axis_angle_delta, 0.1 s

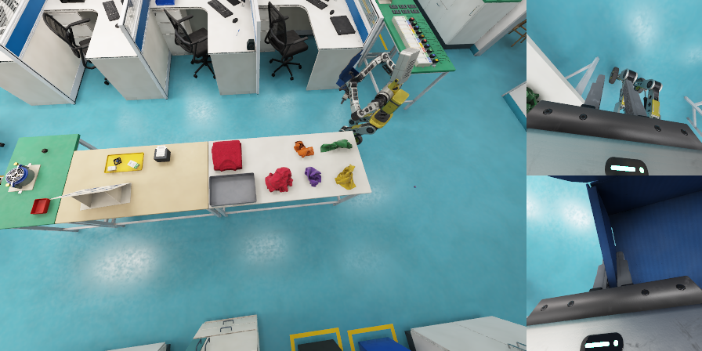R 454 116 166, 50 -2 -87, -4 -100 0, 9. L 324 331 203, 0 0 -100, 18 -98 0, 32. Base. Camera 16 1915 1682, 21 -27 -94, -72 -69 4

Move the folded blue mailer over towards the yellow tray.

right position: -0.1 0.0 0.1; rotation: -0.78 -0.63 0.05 0.2; gripper: 0.7
left position: -0.1 0.0 0.1; rotation: 0.92 -0.36 -0.13 0.1
base: 5.5 0.2 3.7
